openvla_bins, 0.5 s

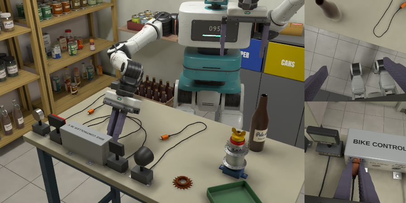R -143 139 1171, -28 96 4, -83 -26 49, 14. L 325 -177 1224, 1 87 49, -99 -7 15, 128. Base. Camera 735, -1 -87 -49

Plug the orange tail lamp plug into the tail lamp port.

128 129 127 128 128 128 56 128 128 128 128 128 128 255 128 128 128
